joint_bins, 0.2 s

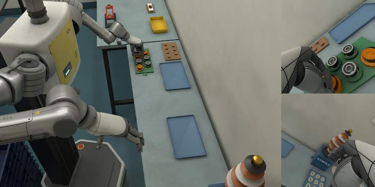R joints 78 122 -72 131 -82 46 -158, 417 -379 1241, 5 1 -100, 98 18 5, 104, tips 9 -10 133, 25 112 135, 7 113 135, -11 113 131. L joints -45 61 -5 111 6 -23 60, 295 583 831, 6 1 -100, -97 -24 -6, 0, tips 19 -44 121, 21 -55 122, 7 -47 73, -11 -45 65. Torso joints 835. Base. Camera 577 -823 1920, -14 69 -71, 99 16 -3

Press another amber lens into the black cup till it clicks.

128 127 129 128 128 129 129 255 128 128 128 128 128 128 128 128 128 128 128 128 131 125 125 123 127 130 126 0 128 127 128 128 129 127 128 128 125 128 127 126 128 128 128 128
